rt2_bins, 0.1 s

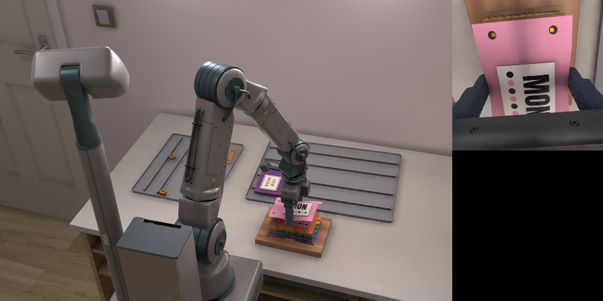R 375 -169 92, -2 -2 -100, 100 -4 -1, 89. Base. Camera -898 -452 1285, 75 28 -59, 31 -95 -6

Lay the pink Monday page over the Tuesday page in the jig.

0 128 128 126 128 128 128 50 128 128 128
